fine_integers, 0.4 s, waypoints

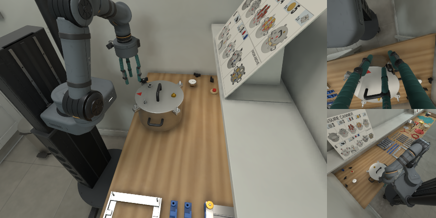R 206 250 178, 0 0 -100, -64 77 0, 56. Base. Camera 626 -389 712, -26 65 -72, 94 34 -4
20647,24999,17843,-10593,29544,-43,5636,0,0,0

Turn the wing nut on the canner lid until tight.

23078,26488,18863,-10614,29567,-47,5638,2,-11,-2
